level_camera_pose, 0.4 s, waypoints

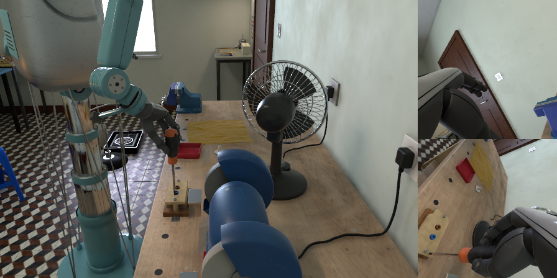R -109 364 784, 42 89 -19, 38 2 92, 22, tips 15 28 124, 21 63 125, 4 66 125. L -408 353 1714, 70 67 25, -50 71 -49, 96, tips 15 12 123, 21 -106 124, 4 -106 125. Base. Camera 577, -1 41 91, 100 2 0
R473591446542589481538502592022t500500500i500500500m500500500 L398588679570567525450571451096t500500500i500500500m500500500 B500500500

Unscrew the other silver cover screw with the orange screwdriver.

R474591447515588456594501535007t501520494i499488497m501492498
